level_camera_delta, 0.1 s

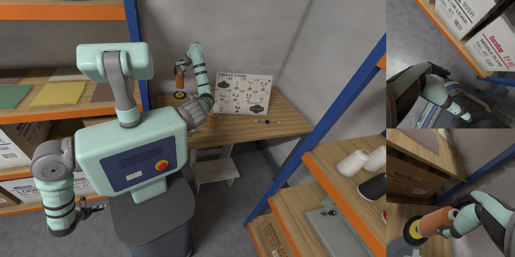R -53 566 1044, 1 100 1, -86 1 50, 40, tips 13 13 104, 17 65 105, 4 66 105. L -486 1152 448, 77 43 47, 56 -81 -18, 81, tips 13 10 103, 18 -89 104, 3 -89 105. Base. Camera 1657, 4 70 71, 100 -6 0

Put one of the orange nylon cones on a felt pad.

R501521500500500500485t501517497i499489498m501494498 L500500500500500500500 B500500500
